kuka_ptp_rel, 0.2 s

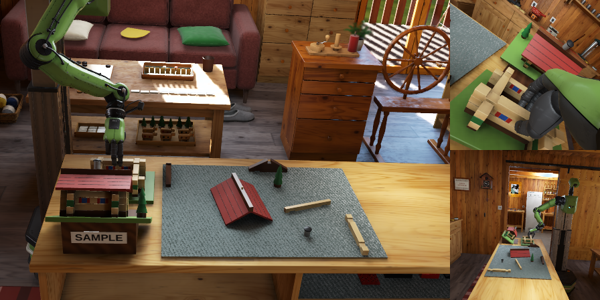R joints -42 53 110 -82 124, 197 -516 84, 0 -14 -99, -3 -99 14, 22, tips 15 28 124, 24 65 125, 7 66 125, -10 42 56. Torso joints 847. Base. Camera 338 -2123 1036, 11 87 -49, 99 -9 8

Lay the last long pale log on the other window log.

PTP_REL {A1 -0.56, A2 0.78, A3 0.94, A4 -0.58, A5 1.00}
GRIP(25.2)
SET_thumb({thumb_x -0.1, thumb_y -2.6, thumb_z 0.0})
SET_index({index_x 0.0, index_y 2.0, index_z 0.1})
SET_middle({middle_x -0.1, middle_y 1.7, middle_z 0.0})
SET_ring({ring_x 0.0, ring_y 0.0, ring_z 2.0})
